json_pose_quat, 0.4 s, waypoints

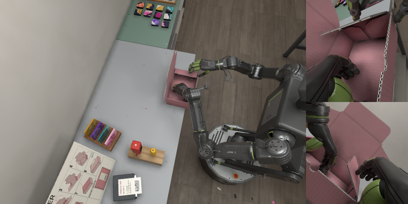R 529 -118 937, 52 23 -82, 75 35 57, 66, tips 14 7 125, 20 88 125, 4 87 126, -12 88 121, -28 89 109. L 553 19 867, 1 0 -100, -80 60 -1, 60, tips 14 -8 124, 21 -82 125, 4 -84 125, -13 -85 122, -28 -87 109. Base. Camera 432 629 2025, 20 -38 -90, -89 -45 -1
{"right": {"position": [0.529, -0.118, 0.937], "rotation": [0.165, 0.515, 0.804, 0.247], "gripper": 0.066, "thumb": [0.014, 0.007, 0.125], "index": [0.020, 0.088, 0.125], "middle": [0.004, 0.087, 0.126], "ring": [-0.012, 0.088, 0.121], "little": [-0.028, 0.089, 0.109]}, "left": {"position": [0.553, 0.019, 0.867], "rotation": [0.003, -0.445, 0.896, -0.002], "gripper": 0.060, "thumb": [0.014, -0.008, 0.124], "index": [0.021, -0.082, 0.125], "middle": [0.004, -0.084, 0.125], "ring": [-0.013, -0.085, 0.122], "little": [-0.028, -0.087, 0.109]}, "base": [0.000, 0.000, 0.000]}

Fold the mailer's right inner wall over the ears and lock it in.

{"right": {"position": [0.529, -0.099, 0.920], "rotation": [0.064, 0.400, 0.903, 0.144], "gripper": 0.065, "index": [0.021, 0.086, 0.126], "middle": [0.004, 0.086, 0.125]}, "left": {"position": [0.551, 0.020, 0.855], "rotation": [-0.001, -0.446, 0.895, 0.004], "gripper": 0.059, "thumb": [0.015, -0.011, 0.124], "index": [0.021, -0.084, 0.125], "ring": [-0.013, -0.084, 0.122], "little": [-0.027, -0.087, 0.110]}}
